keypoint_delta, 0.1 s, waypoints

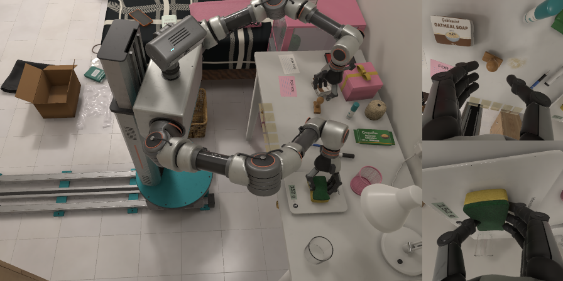R 434 1165 513, -2 89 -46, 100 3 0, 43, tips 0 -32 146, 23 29 147, 0 28 147, -23 27 147. L 496 1091 914, 0 100 1, 28 0 -96, 51, tips 0 35 145, 23 -34 146, 0 -34 146, -23 -34 146. Base. Camera 1215, 2 85 52, 100 -2 0

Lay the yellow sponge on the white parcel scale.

R500500499515501501486500501t500505499i500497499m500497499r500499499 L501499501499501494496501502t500500500i500500500m500500500r500500500 B500500500
